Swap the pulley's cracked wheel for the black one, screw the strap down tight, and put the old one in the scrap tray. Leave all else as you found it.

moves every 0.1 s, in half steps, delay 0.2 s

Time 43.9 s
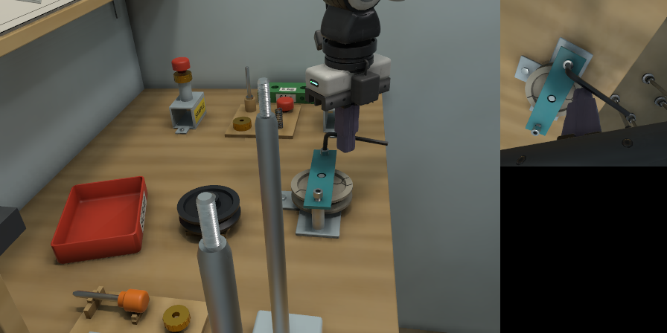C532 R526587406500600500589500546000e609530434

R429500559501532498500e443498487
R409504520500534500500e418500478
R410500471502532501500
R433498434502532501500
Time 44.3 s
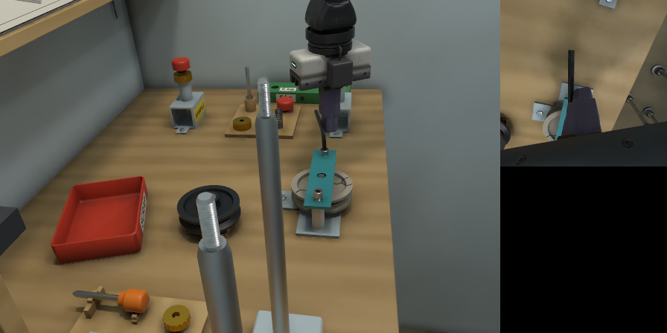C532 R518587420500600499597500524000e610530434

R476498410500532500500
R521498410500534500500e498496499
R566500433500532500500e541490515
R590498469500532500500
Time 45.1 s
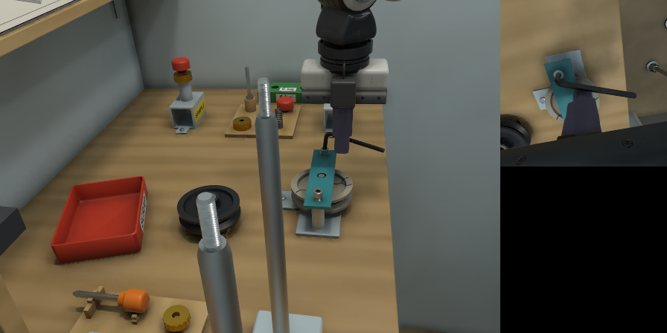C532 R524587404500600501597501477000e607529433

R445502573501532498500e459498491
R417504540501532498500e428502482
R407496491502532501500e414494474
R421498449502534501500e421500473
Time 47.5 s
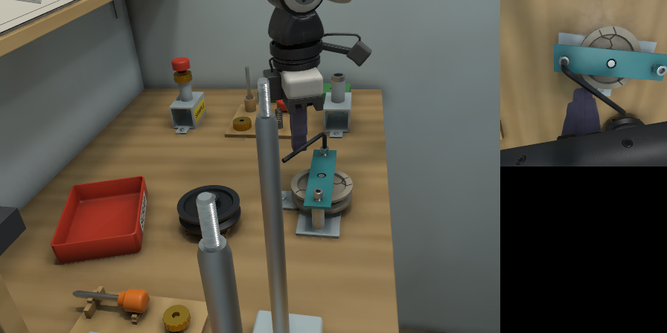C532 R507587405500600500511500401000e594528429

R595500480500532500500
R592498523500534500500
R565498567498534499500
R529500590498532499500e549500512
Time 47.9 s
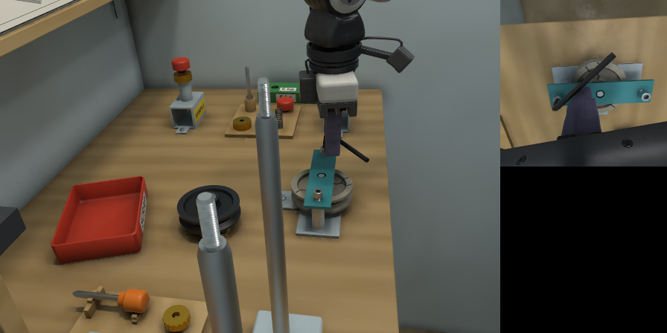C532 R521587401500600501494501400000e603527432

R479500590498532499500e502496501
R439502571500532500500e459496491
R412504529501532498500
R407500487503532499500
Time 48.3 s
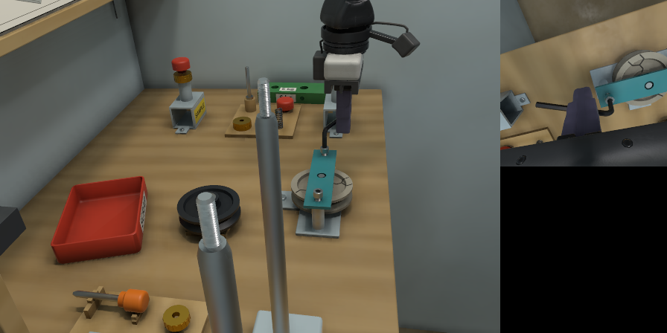C532 R524587418500600499471499404000e614527435

R428498441502520501500
R462498413e452494480
R509500407
R551500421
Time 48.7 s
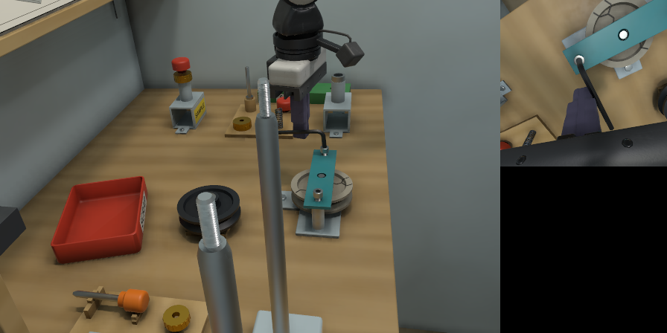C532 R508587413500600500454500411000e598528430

R579498459
R589500497e576498526
R576500532e579494523
R555500552e567498516
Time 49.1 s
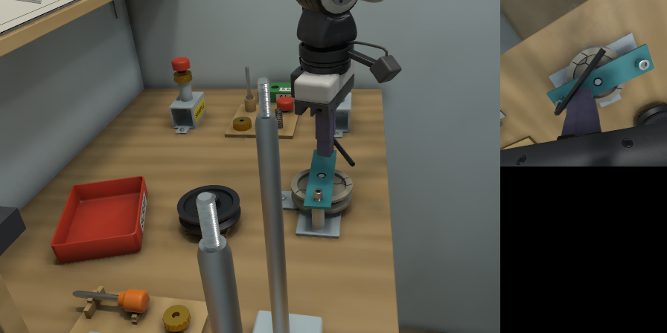C532 R518587401500600501455500411000e601527431

R529502560e541504509
R508500558e522500504
R493500547
R489500536
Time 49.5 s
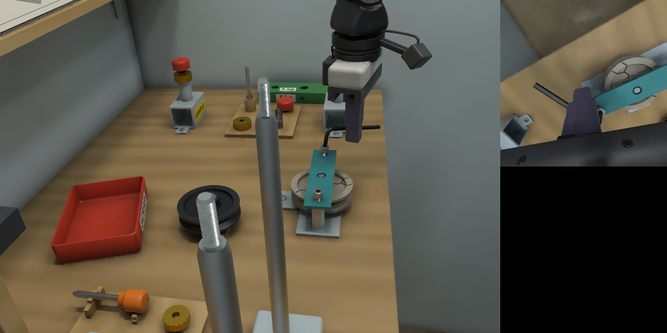C532 R528587411500600500455500411000e615527435

R487498525
R489500517
R493500508
hold
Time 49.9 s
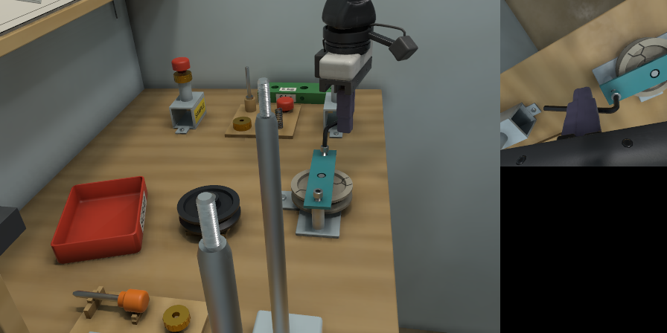C532 R526587418500600500455500411000e615527435

hold
hold
R504498495
R507494492
R505482493
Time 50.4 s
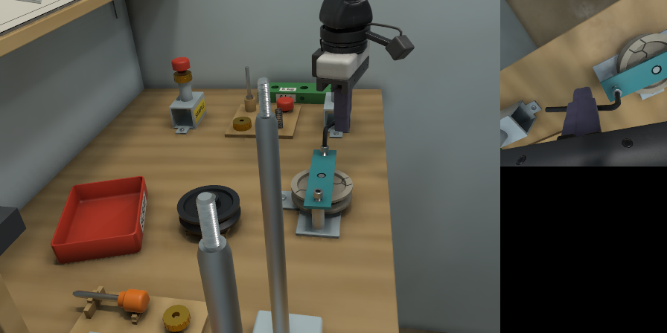C532 R525587418500600500455500411000e614527435

R501470496501500503524
R498468495506502513500
R495474492513502524500e533484504
R492484486517502530500e539486504
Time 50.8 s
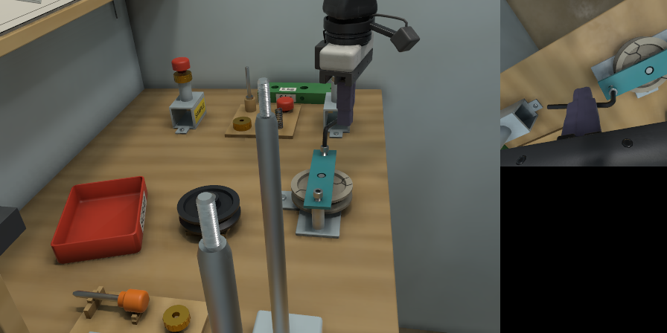C532 R526582417498600501455500411000e615526435

R492488480517502530500
R493494478516502532500
R493496478516502532500
R494502476516502532500
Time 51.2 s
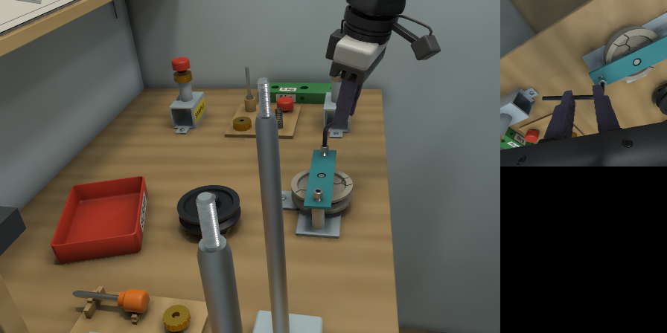C532 R525579414479597512453501412024e622523436

R493508478516502532500
R494514483516500532500e526520503
R493518489516500532500e525526503
R494518493516502532500e525532503
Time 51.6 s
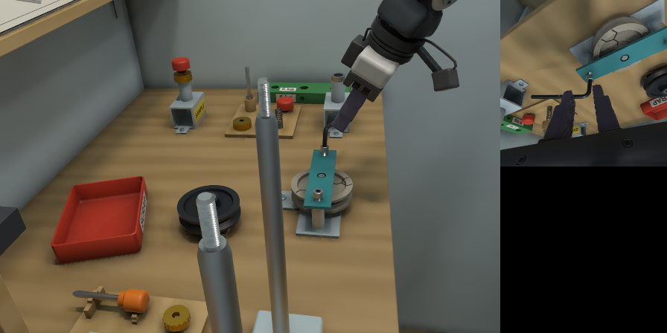C532 R523580409458587524452501413024e628526436

R495518496515502529500e521542501
R494510498510500519500e512526502
hold
hold
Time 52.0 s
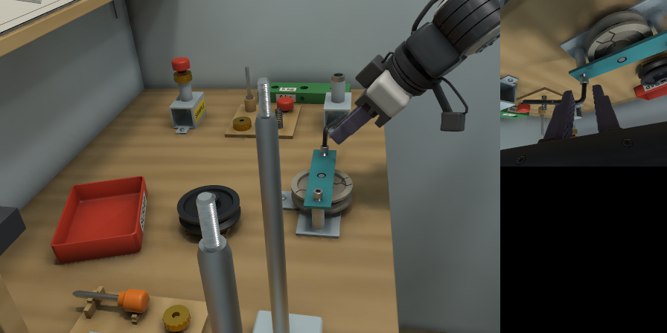C532 R522584408441574533451500413024e633532437

hold
R492510505
R484520509
R481522510
R486518508
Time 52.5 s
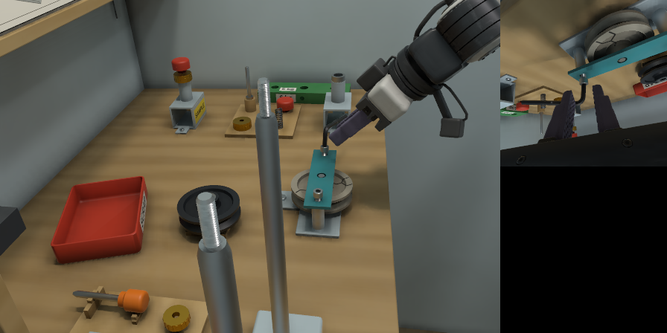C532 R521584409440573534451500413024e633534437

R492510504
hold
hold
R500500500499500502476
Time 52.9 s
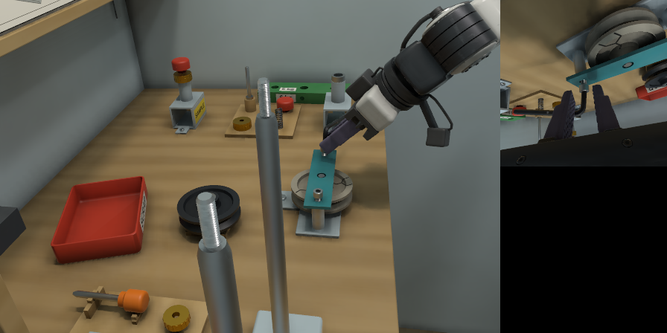C532 R518588410440573534451500413024e631536437

hold
hold
R500500500
hold
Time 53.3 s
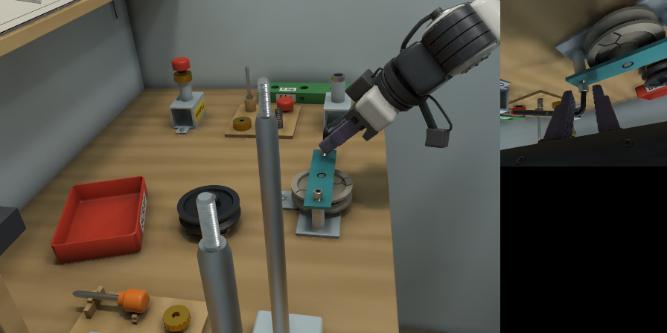C532 R518588410440572534451500413023e631537437

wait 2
R500496500
R500492500
R500484500
R500482500
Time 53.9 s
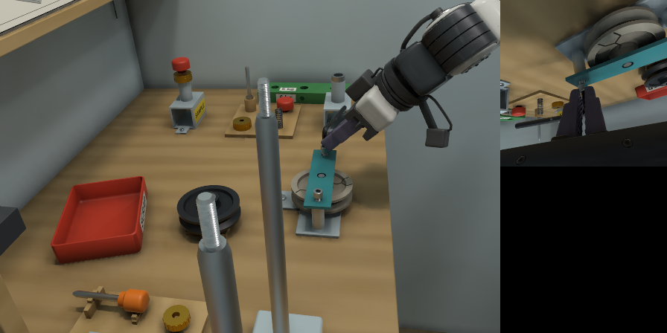C532 R518588410440572533451499413006e631537437

R500486500
hold
hold
hold
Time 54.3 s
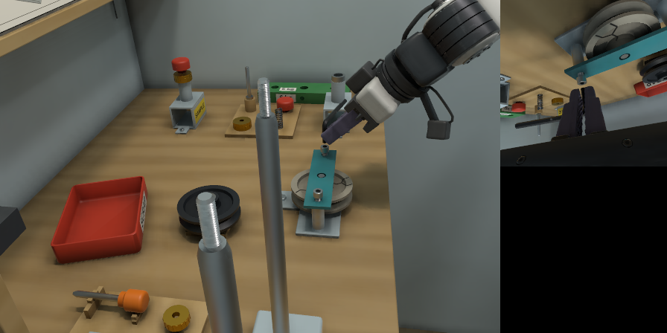C532 R518585410440572533451499413006e631535437

R500498500
R499492502503498499500
R497472503510486495500
R489454507518476492500e497434497
R467442520523470489500e483422494
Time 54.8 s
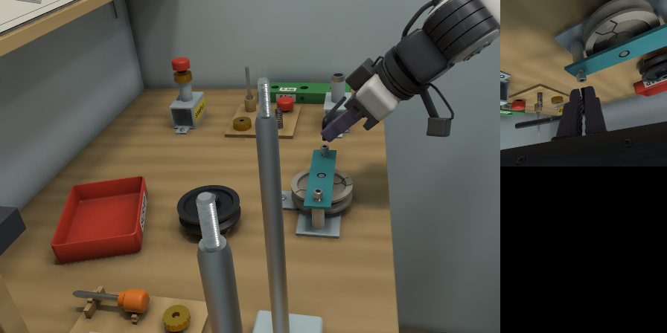C532 R518584410440572534452501412006e631535437

R444442530526468488500e469430493
R425456542523468489500e458450493
R421474545523468489500e452468493
R432490541525470490500e458478493
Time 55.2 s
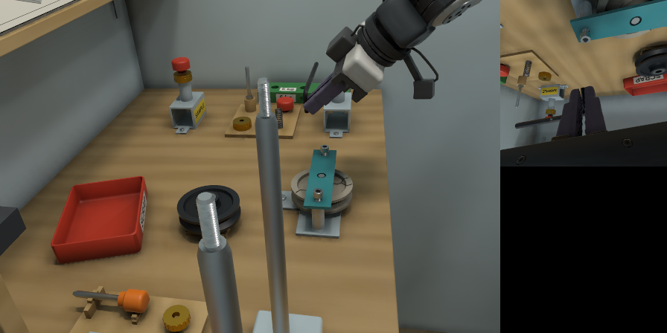C532 R510572415438572532473519406006e628521436

R448496530529466490500e467476492
R472502517545448483500e479460488
R491500507562430472500e487438482
R501500503572420467500e494458487
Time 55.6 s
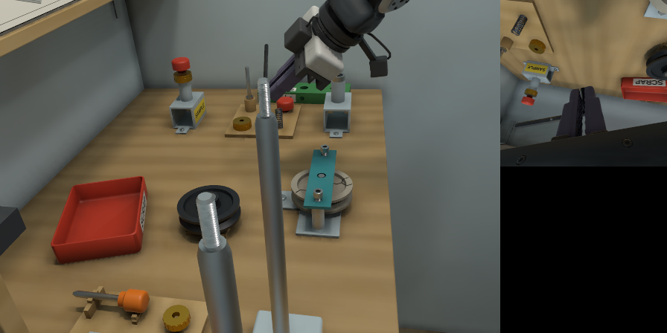C532 R497570422437571531498538408006e619515434

R501500498573418465500e498484495
R501502498573418465500e502502501
R500500500575418466500e500500500
R500500500575418466500e500498500
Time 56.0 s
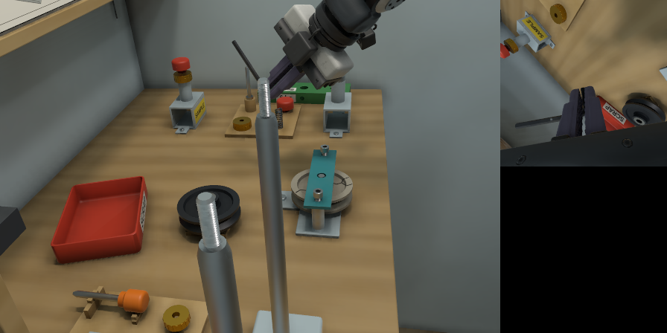C532 R497570422437571530554569451006e618507432

R500500500575418466500e500498500
R500500500573418465500e500500500
R497502501569420468500e501508503
R478506513556436476500e488520504
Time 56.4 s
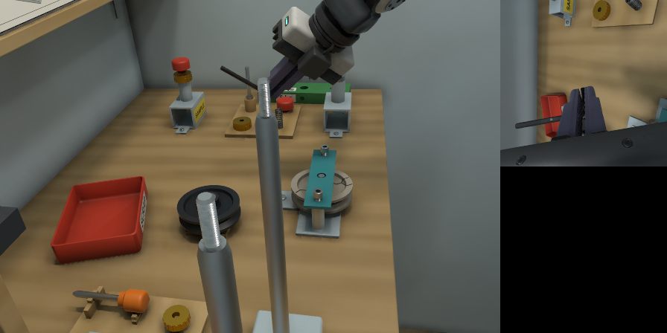C532 R497570422437571531577558526006e617507432

R457516525538456484500e470524502
R441538533528466489500e455520496
R438558535524470492500
R448578530526470493500
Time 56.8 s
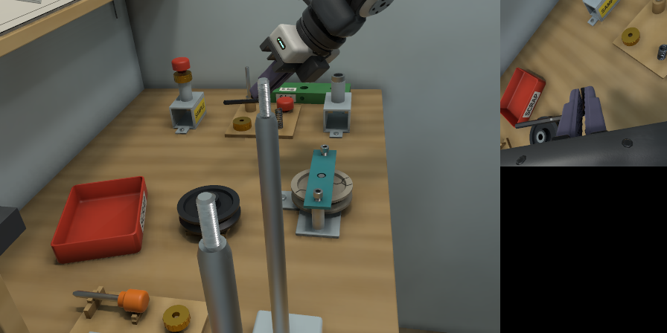C532 R491573426436571530564528572006e615510432

R465590521526470493500
R481596512527470491500
R490590505524472492500
R496570500515480495500
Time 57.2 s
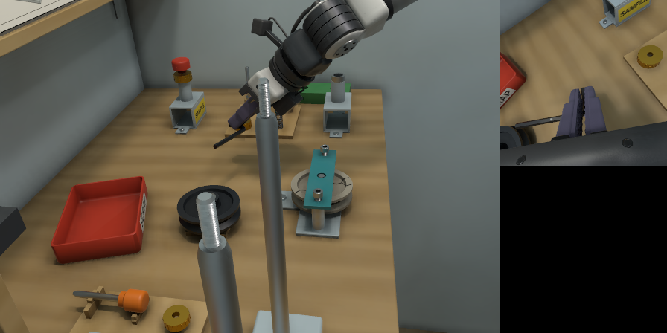C532 R481589431434570528548510587006e604517431

R500550500
R502532501
R502522501
R500512500
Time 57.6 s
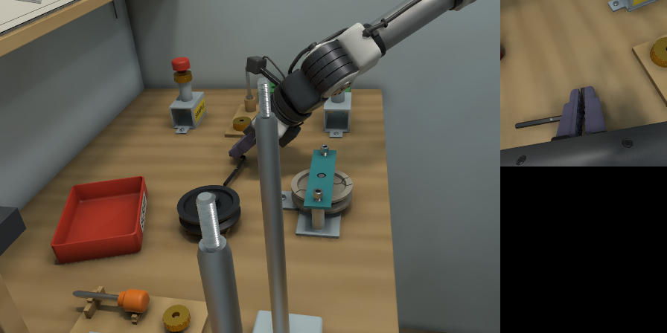C532 R480602432433570527538500593006e601525431

R500506500500500500522
hold
hold
hold
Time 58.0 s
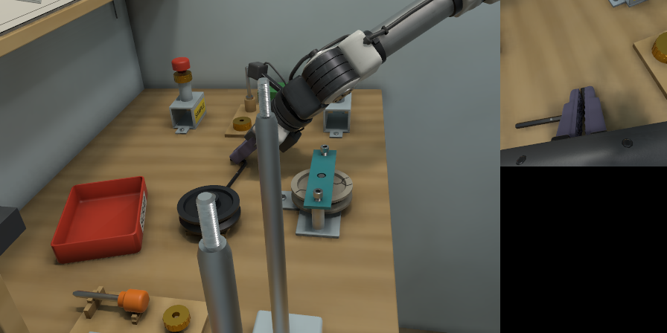C532 R480604432433569527537500593006e601527431

hold
hold
hold
hold
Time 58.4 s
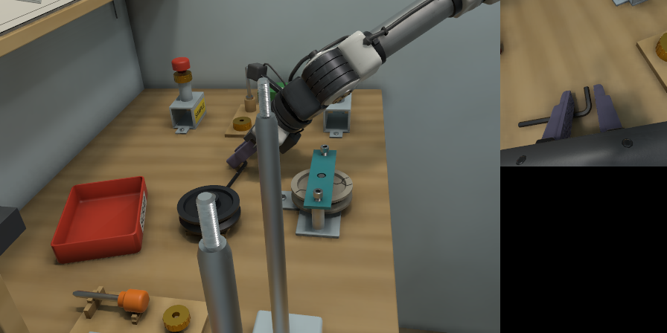C532 R480604431433569527537500593027e601527431

hold
R502470505
R502438505499504497520
R505418498496516494500
R511428493493530491500
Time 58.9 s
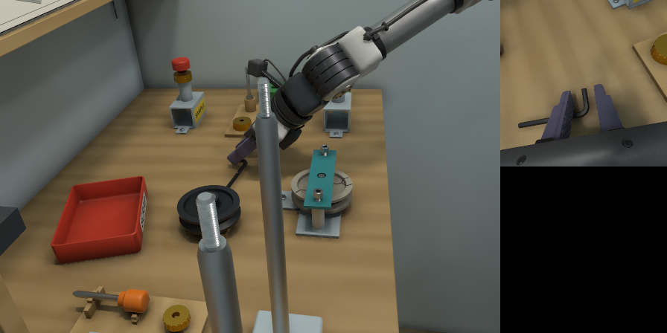C532 R480600432433569527538500593028e601526431

R518444485493536491500
R525458479493538491500e481456482
R529468472492540493500
R531474467494540493500
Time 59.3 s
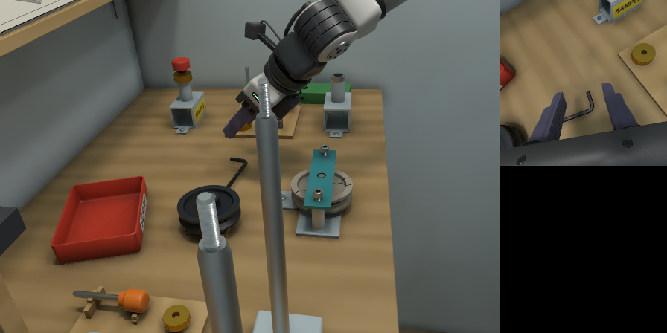C532 R483587430443574536555502583047e600514429

R535484464496540494500
R537488463496540492500
R538492461498540495500
R537496463500540496500e470512489
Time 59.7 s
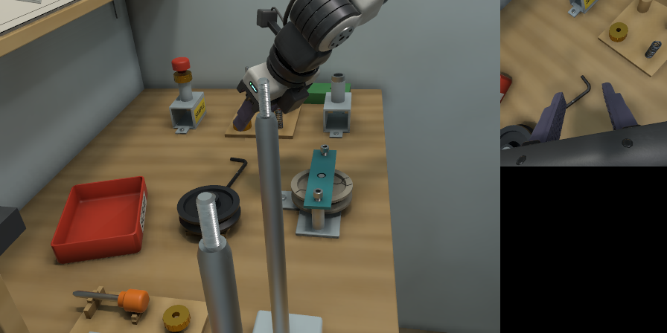C532 R490582423458578547576502565047e596508426

R538500461500540496500e469520491
R538502461500540496500
R538500461503540497500
R539500459505540498500
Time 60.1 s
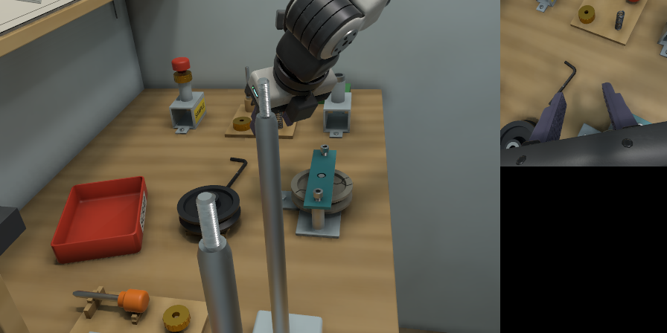C532 R498581415475579555591501541047e590509423

R539502459505540498500
R539504459507540498500e462500475
R538506461507538498500e459492468
R538508461509538499500e461496468
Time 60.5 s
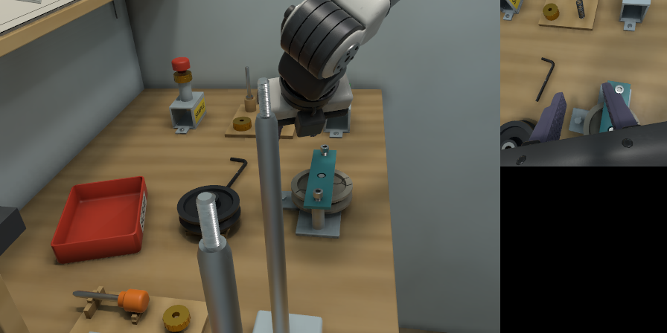C532 R506581406493578562599499513047e583510419

R531512467511540500500e461510473
R526518476511536500500e462508471
R514512486506524500500e474500478
hold
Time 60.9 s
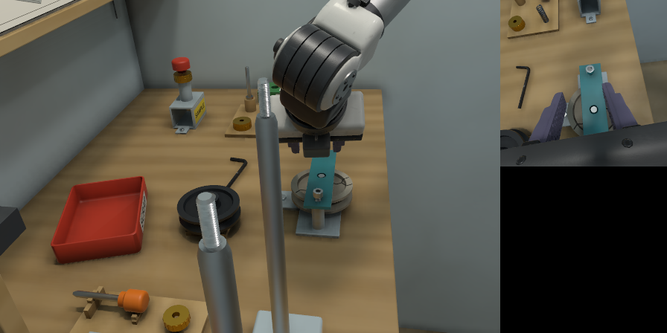C532 R513583399510573567599499486047e575510413

hold
hold
R501508498
R501516498
R501524498500498500500
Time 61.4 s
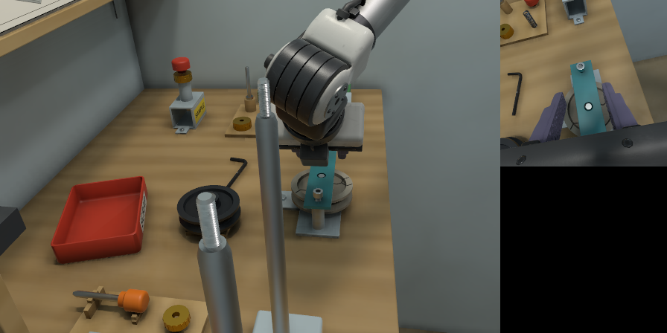C532 R514584398515572568598500479047e572510410

R499528497
R499530497
R500528500
R502518501
